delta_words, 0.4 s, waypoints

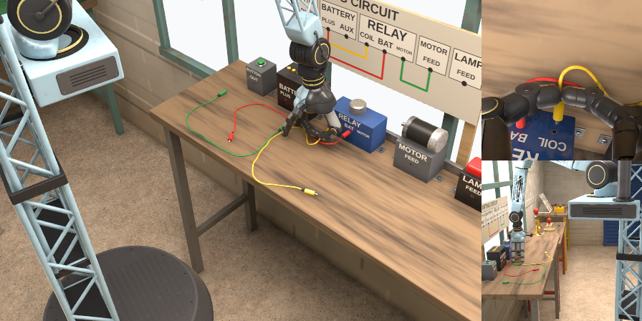R 151 1078 1308, 10 99 -9, -75 14 65, 0, tips 0 -13 158, 30 108 170, 0 9 160, -30 107 170. Base. Camera 1114, -5 66 75, 100 7 0

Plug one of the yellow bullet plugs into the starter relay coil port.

R right 0 tipaway 0t500511493i500497502m500483489r500497502
